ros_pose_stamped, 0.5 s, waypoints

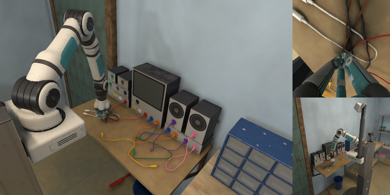R 462 225 28, 0 0 -100, 29 -96 0, 0, tips 0 -4 149, 10 -3 152, 4 6 151, -6 7 151, -10 -4 149. Base. Camera -96 -623 853, 63 55 -55, 69 -72 7
pose: {position: {x: 0.4617, y: 0.2253, z: 0.0277}, orientation: {x: -0.989, y: -0.145, z: 0.001, w: 0.002}}
gripper: {position: 0.0000}
thumb: {thumb_x: 0.0000, thumb_y: -0.0036, thumb_z: 0.1489}
index: {index_x: 0.0103, index_y: -0.0029, index_z: 0.1516}
middle: {middle_x: 0.0043, middle_y: 0.0057, middle_z: 0.1506}
ring: {ring_x: -0.0056, ring_y: 0.0070, ring_z: 0.1513}
little: {little_x: -0.0103, little_y: -0.0045, little_z: 0.1486}
base: {forward: 0.0000, left: 0.0000, turn_left: 0.000}

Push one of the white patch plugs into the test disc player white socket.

pose: {position: {x: 0.4558, y: 0.2170, z: 0.0437}, orientation: {x: -0.989, y: -0.146, z: 0.001, w: 0.002}}
gripper: {position: 0.0252}
thumb: {thumb_x: 0.0000, thumb_y: 0.0167, thumb_z: 0.1367}
index: {index_x: -0.0199, index_y: 0.0066, index_z: 0.1313}
middle: {middle_x: -0.0135, middle_y: -0.0180, middle_z: 0.1328}
ring: {ring_x: 0.0135, ring_y: -0.0182, ring_z: 0.1326}
little: {little_x: 0.0151, little_y: 0.0052, little_z: 0.1310}
base: {forward: -0.0003, left: 0.0000, turn_left: -0.001}
